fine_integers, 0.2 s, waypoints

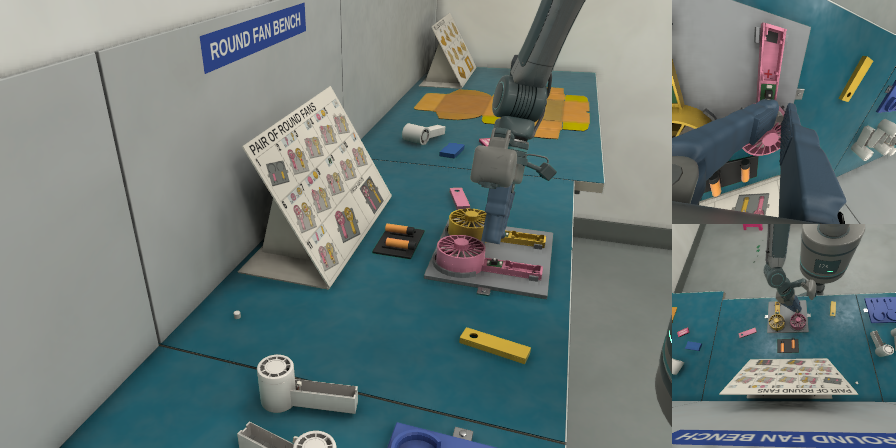R 464 -143 79, -1 42 -91, 0 91 42, 9. Base. Camera 260 798 594, 43 -77 -46, -88 -47 -3
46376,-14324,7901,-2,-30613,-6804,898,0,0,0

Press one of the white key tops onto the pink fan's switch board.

46179,-14319,7690,-18,-30565,-6801,839,10,20,1
